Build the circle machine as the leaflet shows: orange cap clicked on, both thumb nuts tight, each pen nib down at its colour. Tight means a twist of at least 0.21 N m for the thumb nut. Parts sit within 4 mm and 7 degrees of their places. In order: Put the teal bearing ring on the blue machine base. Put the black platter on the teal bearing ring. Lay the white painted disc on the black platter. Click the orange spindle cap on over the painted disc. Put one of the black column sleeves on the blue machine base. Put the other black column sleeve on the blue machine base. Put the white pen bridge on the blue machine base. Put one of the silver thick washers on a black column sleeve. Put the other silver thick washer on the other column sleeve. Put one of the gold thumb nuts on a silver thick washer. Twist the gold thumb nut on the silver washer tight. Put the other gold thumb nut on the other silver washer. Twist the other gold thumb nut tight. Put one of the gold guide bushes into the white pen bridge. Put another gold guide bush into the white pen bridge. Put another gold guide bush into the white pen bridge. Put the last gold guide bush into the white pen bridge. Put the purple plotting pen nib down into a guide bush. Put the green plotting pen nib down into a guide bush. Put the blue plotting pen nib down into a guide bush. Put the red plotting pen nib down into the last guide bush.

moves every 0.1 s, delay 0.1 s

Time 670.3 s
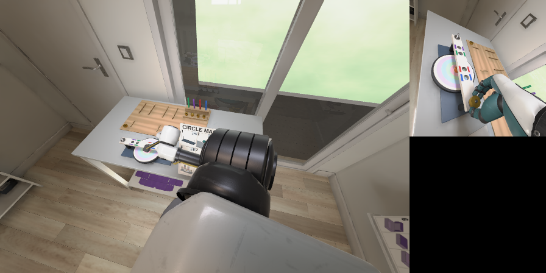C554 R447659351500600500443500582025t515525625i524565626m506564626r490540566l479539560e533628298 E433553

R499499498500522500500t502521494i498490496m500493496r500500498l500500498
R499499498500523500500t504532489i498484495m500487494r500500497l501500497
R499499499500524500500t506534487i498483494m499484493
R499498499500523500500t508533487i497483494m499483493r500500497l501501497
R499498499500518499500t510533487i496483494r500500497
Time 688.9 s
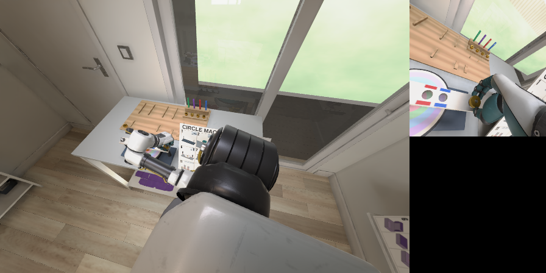C554 R447659351500600500556500583020t512528624i525562625m505564625r490542556l478542551e498632287 E433553

hold
hold
Rt506528489
R501498497500500500500t491520492i498487495m501486494
Rt490507498i499487495m501486494
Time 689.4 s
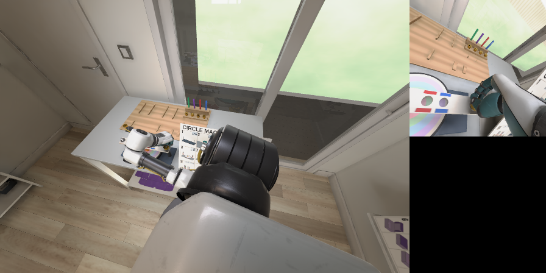C554 R447659351500600501557499582000t529551616i522557624m505560624r490542556l478542551e497632286 E433553

hold
Rt491507497i499486495m500485494
Rt492505498i498488496m499487495
Rt490492504i499499499m500497498r500499502l500500502
Rt488475507i501513501m500511500r500498506l501497504
Rt490470507i501516501m501517501r500498509l501498506
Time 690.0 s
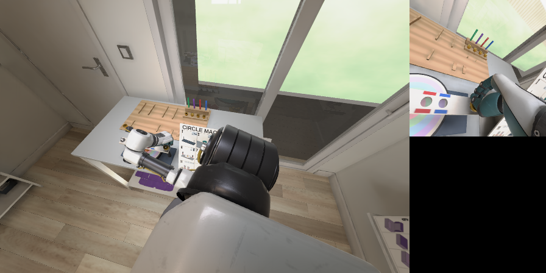C554 R447659351500600501557499582000t528550617i523560624m506562624r490541558l478541553e497632286 E433553

Rt488466507i501514501m500517501l500499504
Rt486463505i500510500m500509500l500500502
Rt486471500i500506500m500503500r500500502l500500502
Rt496493500
Rt501505500
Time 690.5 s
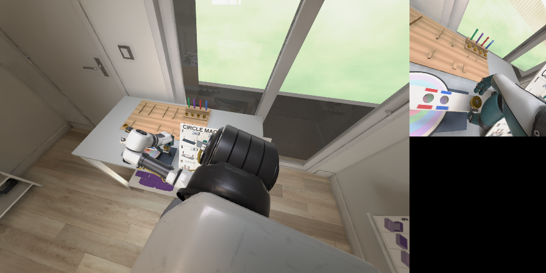C554 R447659351500600501557500582056t512506623i524577625m506578625r490540566l478539558e497632287 E433553

Rt503510501m500499500l501500501
hold
hold
Rl500500501
hold
